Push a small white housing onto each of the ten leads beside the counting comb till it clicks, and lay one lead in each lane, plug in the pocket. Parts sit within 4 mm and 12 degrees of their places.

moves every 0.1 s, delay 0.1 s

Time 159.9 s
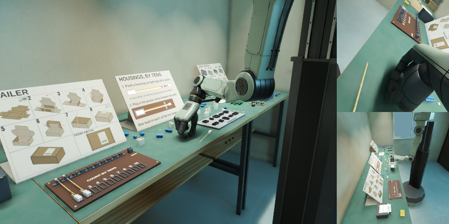C515 R521591483500600500425500433000t522546629i525566631m508554576r486551567e569524428

Rt500499500i500501500
hold
Rt500499500i500502500
Rt500496500i499505500m500499505r500498505
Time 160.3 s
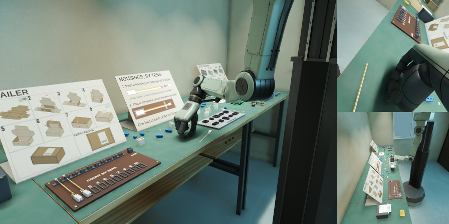C515 R521591483500600500425500433000t522545628i525566631m508554576r486551567e569524428

Rm500498509r500499506
Rt500498500m500498509r500499508
Rm500500507r500499507
Rm500500503r500499506
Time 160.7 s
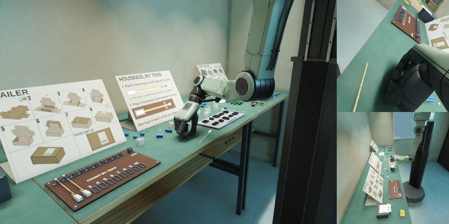C515 R521591483500600500425500433001t522542628i524571631m508552585r486550575e569524428

Rm500500503r500499503
R500497500
R500493500r500500501
R500485500500502500500
